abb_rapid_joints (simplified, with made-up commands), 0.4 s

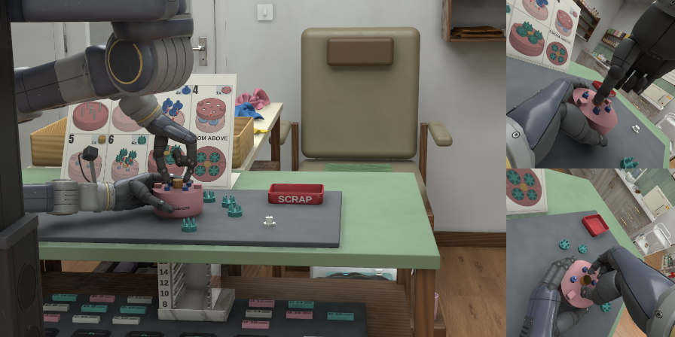R joints -62 76 89 80 -105 -65 53, 540 -147 96, -1 1 -100, 44 -90 -1, 14, tips 15 26 124, 15 67 125, 6 43 74, -10 40 66, -21 39 59. L joints 5 27 -44 59 117 -29 -30, 536 -148 51, -12 -96 -25, -97 17 -19, 96, tips 15 9 123, 21 -110 121, 4 -105 126, -12 -102 123, -28 -101 104. Torso joints 619. Base. Camera -1136 -505 485, 97 12 -22, 12 -99 -1
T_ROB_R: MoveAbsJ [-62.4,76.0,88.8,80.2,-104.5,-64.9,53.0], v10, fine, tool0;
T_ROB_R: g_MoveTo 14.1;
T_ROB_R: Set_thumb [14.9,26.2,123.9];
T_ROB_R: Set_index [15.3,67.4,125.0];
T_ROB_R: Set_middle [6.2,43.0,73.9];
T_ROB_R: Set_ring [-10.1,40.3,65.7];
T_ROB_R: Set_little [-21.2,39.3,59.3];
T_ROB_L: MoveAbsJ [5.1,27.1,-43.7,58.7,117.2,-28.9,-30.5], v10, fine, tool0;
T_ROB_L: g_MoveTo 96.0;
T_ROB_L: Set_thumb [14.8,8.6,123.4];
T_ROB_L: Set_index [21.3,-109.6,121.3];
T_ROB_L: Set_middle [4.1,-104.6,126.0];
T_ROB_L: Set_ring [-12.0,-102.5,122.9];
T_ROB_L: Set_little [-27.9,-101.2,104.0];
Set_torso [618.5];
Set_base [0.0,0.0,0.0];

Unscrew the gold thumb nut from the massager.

T_ROB_R: MoveAbsJ [-47.3,78.0,85.2,54.3,-113.6,-94.1,99.7], v300, fine, tool0;
T_ROB_R: g_MoveTo 13.6;
T_ROB_R: Set_thumb [15.2,26.3,124.1];
T_ROB_R: Set_index [15.2,67.1,124.9];
T_ROB_R: Set_middle [6.0,43.2,74.2];
T_ROB_R: Set_ring [-10.2,40.3,65.0];
T_ROB_R: Set_little [-20.9,39.3,59.4];
T_ROB_L: MoveAbsJ [5.1,27.1,-44.0,58.6,117.0,-28.8,-29.8], v10, fine, tool0;
T_ROB_L: g_MoveTo 86.9;
T_ROB_L: Set_thumb [13.4,-5.4,125.6];
T_ROB_L: Set_index [20.3,-105.6,123.3];
T_ROB_L: Set_middle [5.0,-93.6,127.0];
T_ROB_L: Set_ring [-13.0,-97.5,123.9];
T_ROB_L: Set_little [-27.5,-102.7,103.8];
